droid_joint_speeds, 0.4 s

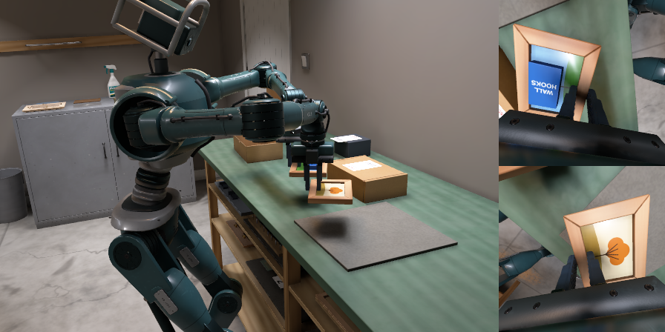R joints 97 24 -100 98 95 -82 -12, 445 -61 128, 0 0 -100, 100 -8 0, 19. L joints 101 44 -104 118 94 -81 -22, 390 154 127, 0 0 -100, -100 8 0, 19. Torso joints 409. Base. Camera 422 -1214 560, -12 94 -30, 99 11 -5

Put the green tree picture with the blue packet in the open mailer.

[0.00, 0.00, 0.00, 0.02, -0.01, 0.01, 0.02, 1.00, 0.00, 0.01, 0.00, 0.01, 0.00, 0.00, 0.00, 1.00, 0.000, -0.022, 0.032, 0.034]
